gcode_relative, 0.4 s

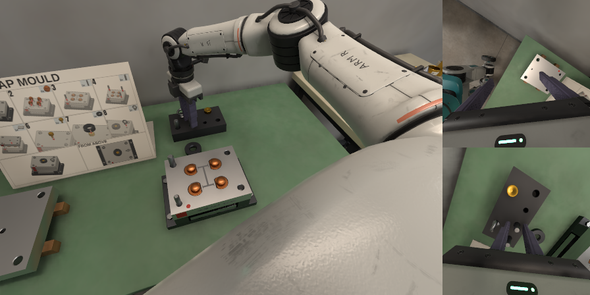R 616 -238 62, 0 0 -100, -100 -5 0, 36. L 370 330 271, 0 0 -100, 93 36 0, 128. Base. Head -34 50. Camera 133 -43 526, 53 -36 -77, -56 -83 0

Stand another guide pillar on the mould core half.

T1 G91 G1 X0.1 Y-0.2 Z-1.1 A0.0 B0.0 C0.0 S0.0
